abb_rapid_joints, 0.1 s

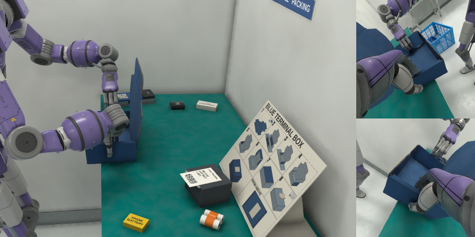R joints 30 26 -30 92 68 -79 -64, 383 -85 864, -1 4 -100, 0 100 4, 37, tips 16 24 123, 21 75 125, 4 76 124, -12 79 122. L joints 31 41 -24 97 80 -83 -65, 389 186 919, 1 -2 -100, -2 100 -2, 34, tips 15 -22 124, 21 -71 126, 4 -71 125, -13 -72 122. Torso joints 530. Base. Camera 337 -1369 1646, 20 87 -45, 98 -19 6
T_ROB_R: MoveAbsJ [30.1,26.2,-29.7,91.9,67.5,-79.1,-63.6], vmax, fine, tool0;
T_ROB_R: g_MoveTo 36.9;
T_ROB_R: Set_thumb [15.6,23.9,123.4];
T_ROB_R: Set_index [21.2,75.4,125.1];
T_ROB_R: Set_middle [4.1,76.1,124.5];
T_ROB_R: Set_ring [-12.5,79.3,122.0];
T_ROB_L: MoveAbsJ [31.1,40.8,-24.3,96.7,79.9,-82.6,-65.3], vmax, fine, tool0;
T_ROB_L: g_MoveTo 33.9;
T_ROB_L: Set_thumb [14.9,-22.3,123.9];
T_ROB_L: Set_index [20.6,-71.3,125.7];
T_ROB_L: Set_middle [3.9,-71.0,125.5];
T_ROB_L: Set_ring [-12.6,-72.2,121.7];
Set_torso [529.5];
Set_base [0.0,0.0,0.0];

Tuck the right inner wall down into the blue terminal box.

T_ROB_R: MoveAbsJ [30.0,26.3,-30.0,91.9,66.9,-78.9,-63.8], vmax, fine, tool0;
T_ROB_R: g_MoveTo 32.6;
T_ROB_R: Set_thumb [15.5,25.5,123.9];
T_ROB_R: Set_index [21.2,72.3,124.7];
T_ROB_R: Set_middle [4.1,74.2,125.0];
T_ROB_R: Set_ring [-12.5,79.4,121.9];
T_ROB_L: MoveAbsJ [31.1,40.7,-24.4,96.6,79.7,-82.5,-65.3], vmax, fine, tool0;
T_ROB_L: g_MoveTo 34.3;
T_ROB_L: Set_thumb [15.1,-22.3,124.0];
T_ROB_L: Set_index [20.6,-71.2,125.7];
T_ROB_L: Set_middle [3.5,-72.3,126.3];
